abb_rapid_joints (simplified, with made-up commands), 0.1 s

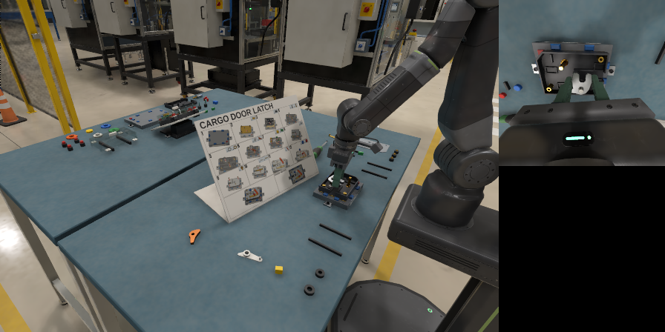R joints -33 25 118 0 37 -154, 356 114 58, 0 0 -100, -12 99 0, 37. Torso joints 487. Base. Camera 141 887 553, 51 -69 -52, -80 -60 2
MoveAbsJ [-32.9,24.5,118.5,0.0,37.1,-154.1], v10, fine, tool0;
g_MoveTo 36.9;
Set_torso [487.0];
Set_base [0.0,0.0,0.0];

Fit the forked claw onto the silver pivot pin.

MoveAbsJ [-32.9,25.4,118.8,0.0,36.0,-154.0], v40, fine, tool0;
g_MoveTo 27.0;
Set_base [0.1,-0.1,0.0];
